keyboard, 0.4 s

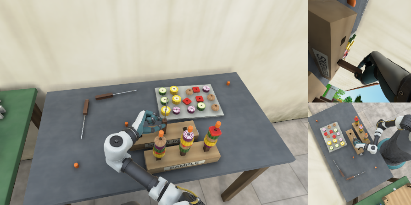R 55 663 458, 96 20 20, -21 1 98, 3, tips 16 34 124, 16 61 125, 7 45 63, -10 43 56, -22 41 51. Base. Camera 791, 3 76 65, 100 -4 0

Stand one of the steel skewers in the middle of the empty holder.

> d1 f9 x3
